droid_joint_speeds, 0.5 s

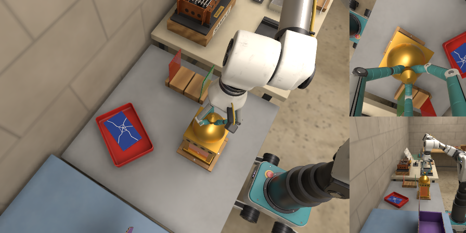R joints 122 15 -87 116 112 -88 104, 444 96 251, 8 0 -100, 100 -4 8, 10, tips 0 -12 198, 10 7 198, -8 7 197. Torso joints 265. Base. Camera 409 376 872, 19 -35 -92, -88 -48 0

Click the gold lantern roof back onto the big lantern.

[-0.03, -0.01, -0.03, 0.01, -0.04, 0.02, 0.01, 1.00, 0.000, 0.004, -0.004, 0.006, 0.002, 0.002, -0.003, -0.003, 0.001, -0.001, 0.000, 0.000, 0.000]
